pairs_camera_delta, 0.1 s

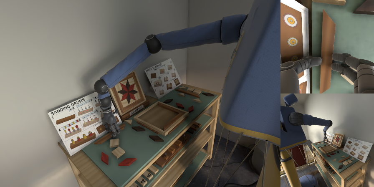R -195 275 1139, 9 88 46, 71 27 -66, 26, tips 0 -27 158, 15 22 160, -15 22 160. Camera 773, -10 -88 -46

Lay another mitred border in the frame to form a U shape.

position x=+0 y=+0 z=+0 grip=-15 thumb thumb_x=+0 thumb_y=+6 thumb_z=-2 index index_x=+0 index_y=-6 index_z=-2 middle middle_x=+0 middle_y=-6 middle_z=-2
